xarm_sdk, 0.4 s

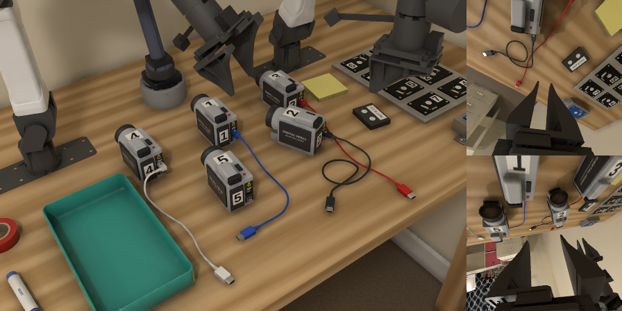R 244 42 151, 58 34 -74, -36 92 14, 58. L 389 238 140, 5 -4 -100, -38 92 -6, 20. Camera 898 -377 656, -64 39 -66, 55 83 -5
right.set_servo_cartesian([243.5, 42.4, 150.7, 169.2, 41.0, -166.0])
right.set_gripper_position(654)
left.set_servo_cartesian([388.9, 237.9, 140.2, -176.7, 1.8, -157.7])
left.set_gripper_position(232)

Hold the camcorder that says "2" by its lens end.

finish()
